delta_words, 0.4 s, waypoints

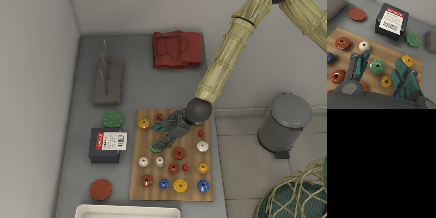R -28 1144 614, -61 79 -3, -6 -1 100, 67. Base. Camera 1234, -1 84 55, 100 1 0

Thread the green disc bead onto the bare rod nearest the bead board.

R left 5 down 14 near 3 tipnear 1 ccw 14 B500500500
